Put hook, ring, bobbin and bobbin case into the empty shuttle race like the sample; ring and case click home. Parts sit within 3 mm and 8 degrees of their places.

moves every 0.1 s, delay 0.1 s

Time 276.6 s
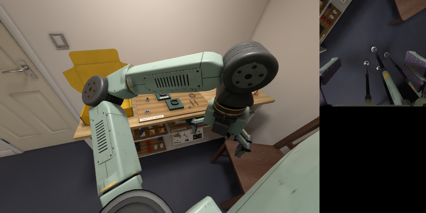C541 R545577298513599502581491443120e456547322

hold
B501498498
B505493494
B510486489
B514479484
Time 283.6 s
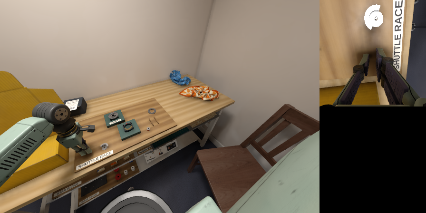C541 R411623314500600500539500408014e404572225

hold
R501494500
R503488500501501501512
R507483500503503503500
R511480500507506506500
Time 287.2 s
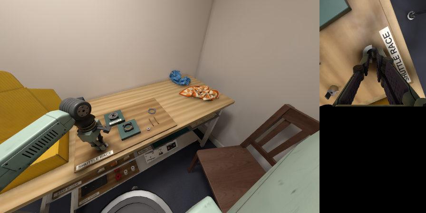C541 R427623320500600500500500400014e403569234

hold
hold
hold
hold
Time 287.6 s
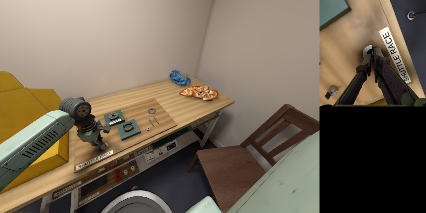C541 R427623320500600500500500400005e403569234

hold
hold
hold
hold
R501493501
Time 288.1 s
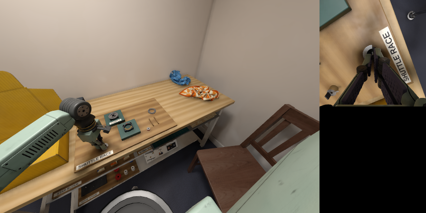C541 R427623320500600500500500400004e403569234

R503485503500499500500
R508477508500495500500
R514473515500491500500
R523473524500486500500
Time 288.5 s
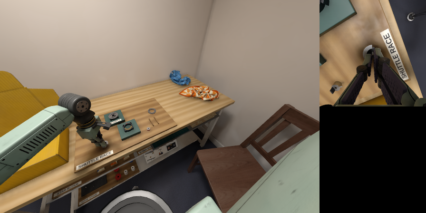C541 R429617322500600500503500400004e403566236

R531476532500483500500
R536482537500482500500
R537489538501482500500
R531497532501484500500
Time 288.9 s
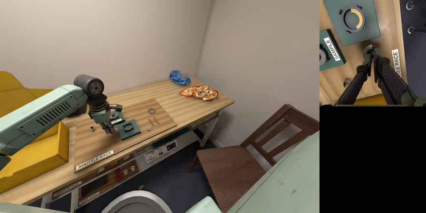C541 R441607335500600499527499404004e405556253

R524502525501487500500
R515506516501491500500
R509507509501494500500
R503505504
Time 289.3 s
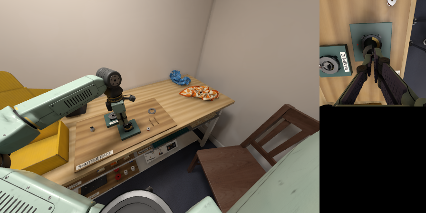C541 R452607346499600500545500411004e409552267

R501502501
hold
hold
R499507501
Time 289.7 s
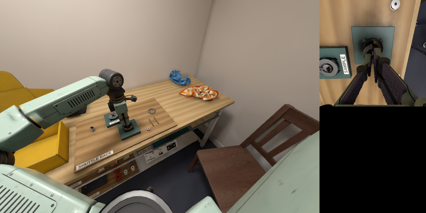C541 R453608347500600500548501412004e409553268

R499514502
R500514502
R500510500500499500500
R500507500
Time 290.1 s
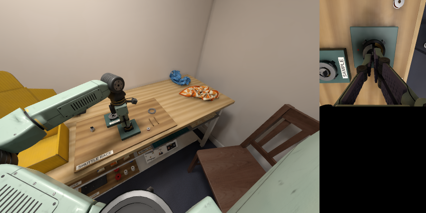C541 R453613348500600500548500412004e409555269

R500506499
R501505498
R501504498
R500503499
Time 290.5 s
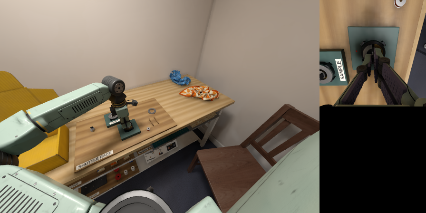C541 R453615347500600500548500413004e408556269

R500503500
R500503500
R500503500
R500502500
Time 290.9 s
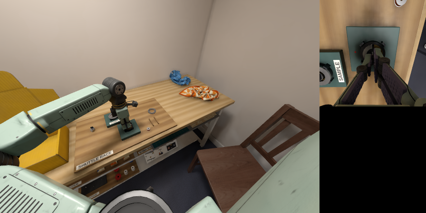C541 R453617347500600500548500413004e408557269

hold
hold
R500500500500500500510
R500500500500500500506
hold
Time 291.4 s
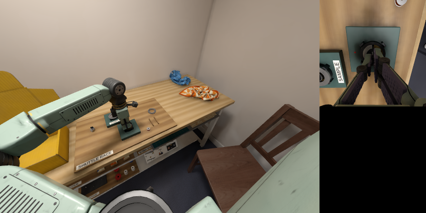C541 R453617347500600500548500413005e408557269

hold
hold
hold
R501493501
R503485503500501500528
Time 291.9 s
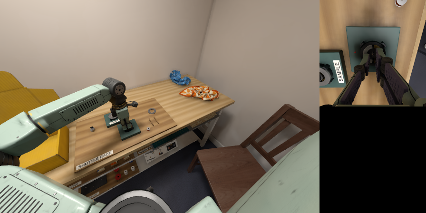C541 R453617347500600500548500413012e408557269

R509480508503505500500
R515479514507511501500
R520482521514517503500
R523487525519522504500e500505504
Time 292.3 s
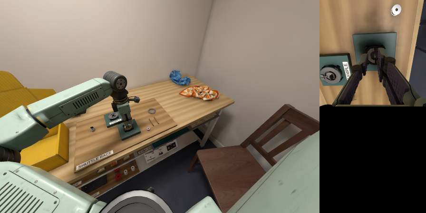C541 R457609351499600506541505409023e409554271

R525491528521524506500e499509505
R525495529522524508500
R526499530520524510500
R527502530516524512500
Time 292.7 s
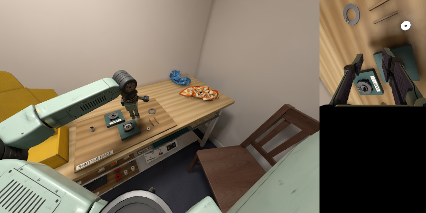C541 R468605362497593535506536407040e409556273

R528506531510525513500
R527509532504525513500
R521511527500521512500
R515512521500517510500
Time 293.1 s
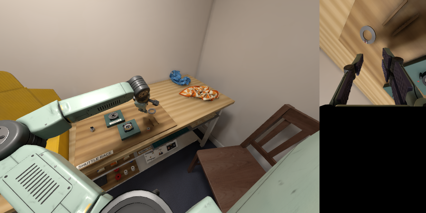C541 R480607376497586551465547419040e414556284

R508511514500512507500
R504509509500507504500
R501505504500503502500
R500502501
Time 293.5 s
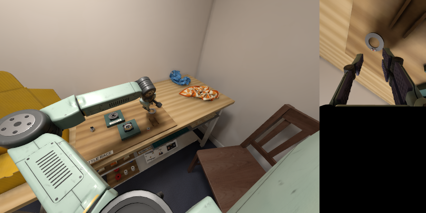C541 R484612383497586551445541427040e418557292

hold
R500500500500500500500
R500500501499500500485
R499502504495500500500
R499505508490500500500
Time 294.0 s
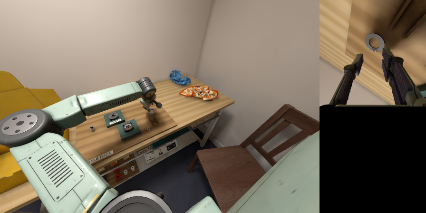C541 R484612383497586550444540427039e419557292

R500509512484500499500
R499512514480500499500
R499515513478500499500
R500515511478501498500
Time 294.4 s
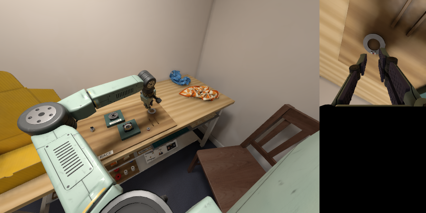C541 R484616388498595530445524420025e425558302

R501514506482501499500
R500511503486500499500
R500508501493500500500
R500507500
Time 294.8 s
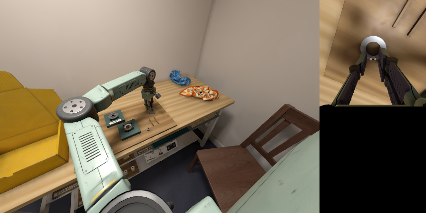C541 R484622391500600502444502417025e436562313

R499506500
R499504500
R500502500
hold
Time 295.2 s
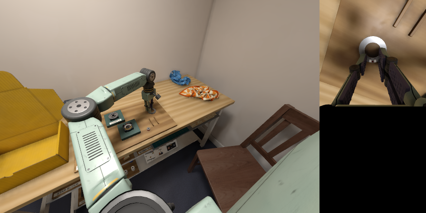C541 R484625391500600500444500417025e436563314

hold
R500500500500500500482
hold
hold
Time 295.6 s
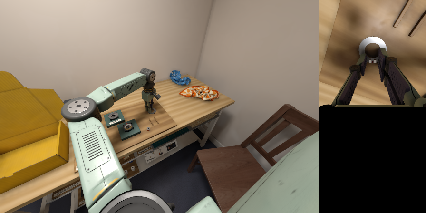C541 R484625391500600500444500417022e436563314

hold
hold
hold
hold
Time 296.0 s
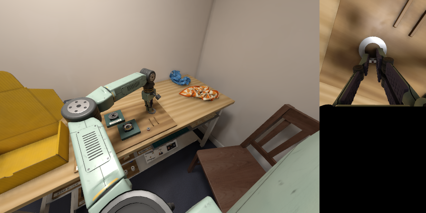C541 R484625391500600500444500417014e436563314

hold
hold
hold
R499493499
R498485497
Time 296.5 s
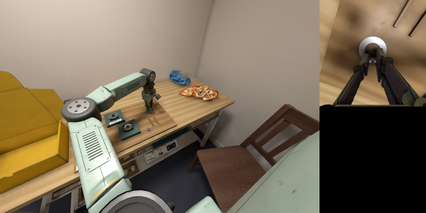C541 R484625391500600500444500417014e436563314

R493477491500502500500
R487473483499506500500
R479472473499510500500
R472476464499513500500
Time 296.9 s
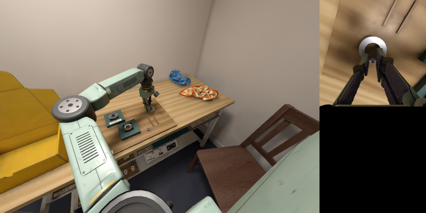C541 R481616387500600500441500420014e433559310

R468482458500515500500
R467487456499515500500
R466493455499515500500
R467498457499514500500
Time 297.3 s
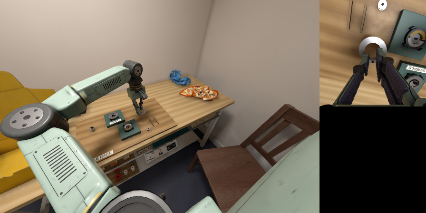C541 R468607370500600501425500434014e420555293

R473503464499512499500
R479506471498510500500
R485508481499507500500
R492509490499504500500
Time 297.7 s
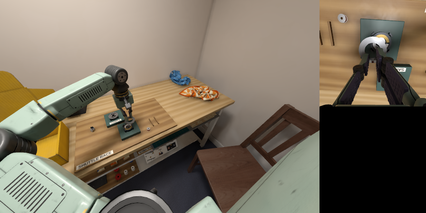C541 R455608354500600500414500449014e410557276

R497506496499502500500
hold
R500500499
hold
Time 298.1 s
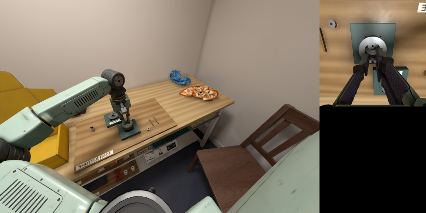C541 R453610351500600500412500452014e409559273

R500501500
R500504501
R499508501
R499509500
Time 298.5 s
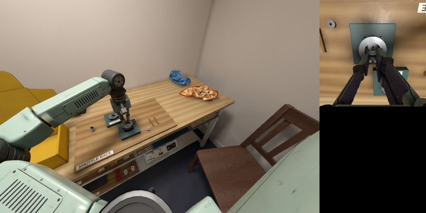C541 R453611351500600500412500452014e409559273

R500508500
R501506500
R500506500
R500505500
